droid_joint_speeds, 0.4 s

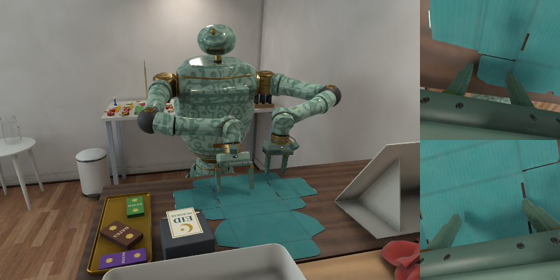R joints 90 19 -90 97 84 -100 111, 570 -40 34, 38 0 -92, 1 -100 0, 107. L joints 99 43 -99 115 108 -91 100, 468 155 30, 1 -7 -100, 0 -100 7, 58. Torso joints 206. Base. Camera 1383 -303 518, -92 19 -34, 21 98 0

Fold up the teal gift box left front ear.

[-0.05, 0.00, -0.02, -0.02, -0.07, 0.04, -0.02, 0.03, 0.00, -0.01, 0.00, -0.01, 0.01, -0.01, -0.01, 0.47, 0.000, 0.000, 0.000, 0.000]
